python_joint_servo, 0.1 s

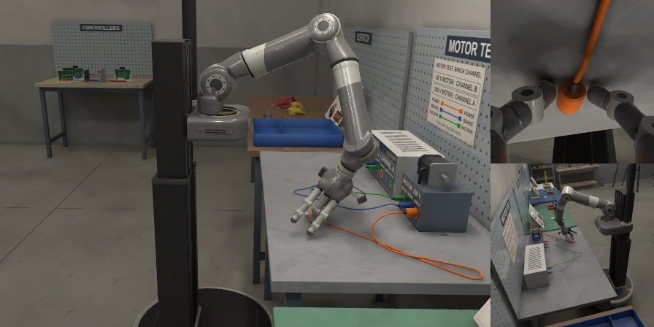R joints 2 60 -34 106 18 66 43, 395 -195 24, -40 23 -89, -49 -87 0, 31, tips 0 -29 176, 30 124 157, 0 25 178, -30 125 156. Torso joints 853. Base. Camera 207 -1587 625, -3 95 -30, 100 4 1
arm.servo_j([0.043, 1.046, -0.591, 1.842, 0.315, 1.151, 0.746])
arm.gripper.move(0.031)
arm.move_thumb(0.000, -0.029, 0.176)
arm.move_index(0.030, 0.124, 0.157)
arm.move_middle(0.000, 0.025, 0.178)
arm.move_ring(-0.030, 0.125, 0.156)
torso.move(0.853)
base.move(0.000, 0.000, 0.000)

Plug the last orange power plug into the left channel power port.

arm.servo_j([0.039, 1.051, -0.592, 1.842, 0.315, 1.148, 0.752])
arm.gripper.move(0.012)
arm.move_thumb(0.000, -0.023, 0.176)
arm.move_middle(0.000, 0.020, 0.178)
